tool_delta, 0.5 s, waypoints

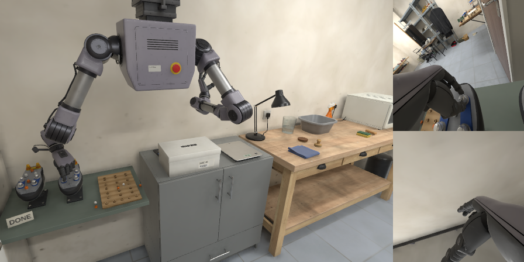R 104 149 1405, 64 -68 35, -73 -41 55, 96, tips 15 -12 123, 26 105 124, 5 106 125, -16 106 122, -40 102 103. L -641 624 977, 0 100 0, -80 0 60, 6, tips 14 -32 124, 22 -61 126, 5 -45 63, -12 -43 56, -28 -40 51. Base. Camera 813, 1 34 94, 100 -3 0

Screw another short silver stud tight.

R500500500 L500503500499500390509t501506500i500494499m500500506r500501505l500501504 B500500500
